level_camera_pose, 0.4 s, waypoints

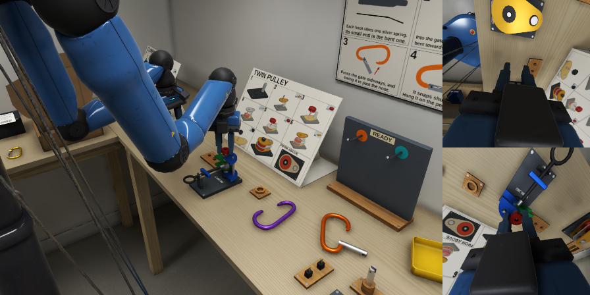R -9 535 932, 0 100 0, -99 0 15, 26. L -179 506 1059, 8 99 6, 83 -10 55, 27. Base. Camera 652, -2 49 87, 100 4 0
R498634483500600500401500515026 L455626515508599506583490555027 B500500500

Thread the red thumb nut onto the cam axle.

R498634483500600500401500515041
